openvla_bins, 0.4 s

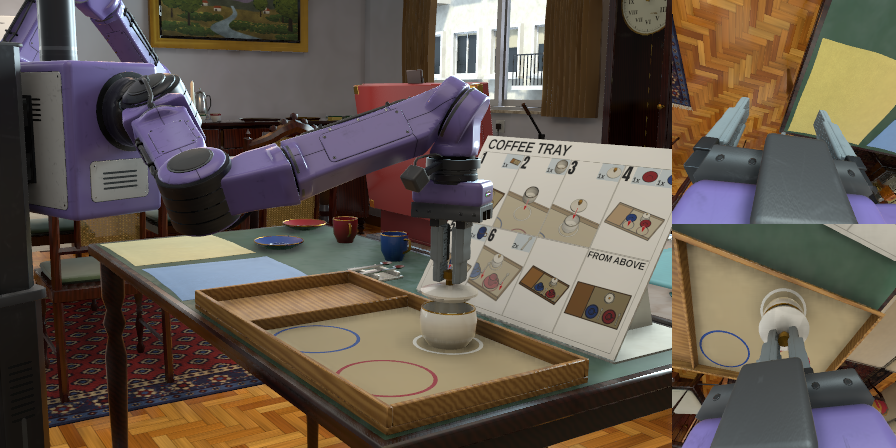R 151 64 1033, -1 99 16, 87 9 -49, 16. L -426 -126 1854, 0 99 17, 58 14 -80, 94. Base. Camera 342, 0 -99 -17

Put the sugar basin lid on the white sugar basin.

127 139 130 128 128 128 1 128 128 128 128 128 128 255 128 128 128
